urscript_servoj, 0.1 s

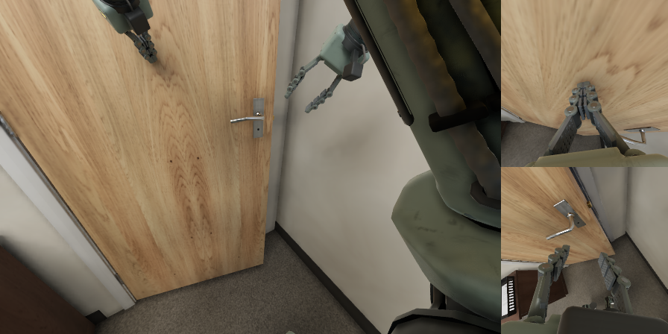R joints 146 -22 103 113 -99 -82 -42, 498 -418 1099, 67 8 -74, -50 -69 -52, 60. L joints 142 0 -127 63 -67 44 -101, 749 -90 1203, 81 -23 -54, 6 -88 47, 0. Torso joints 281. Camera 146 -46 1166, 74 -44 -50, -51 -86 0
servoj([2.5475, -0.3772, 1.7985, 1.9679, -1.7265, -1.4378, -0.7410]) # right
rq_move(123) # right
servoj([2.4730, 0.0044, -2.2122, 1.0957, -1.1635, 0.7713, -1.7643]) # left
rq_move(255) # left
set_torso([0.281])

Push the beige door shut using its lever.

servoj([2.5573, -0.3887, 1.8625, 2.0483, -1.5815, -1.3913, -0.7178]) # right
servoj([2.4691, -0.0132, -2.2271, 1.0814, -1.1778, 0.7587, -1.7322]) # left
